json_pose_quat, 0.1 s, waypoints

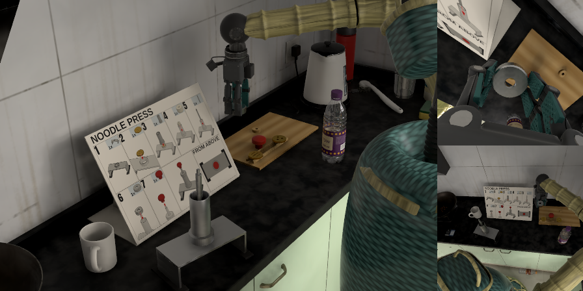R 782 -102 1001, 1 -1 -100, 55 -83 1, 54. Base. Camera -529 912 1770, 71 -51 -48, -60 -80 -3
{"arm": {"position": [0.782, -0.102, 1.001], "rotation": [0.004, 0.958, 0.287, 0.003], "gripper": 0.054}, "base": [0.000, 0.000, 0.000]}

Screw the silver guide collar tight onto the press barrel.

{"arm": {"position": [0.720, -0.071, 1.038], "rotation": [0.002, 0.952, 0.306, -0.001], "gripper": 0.044}}
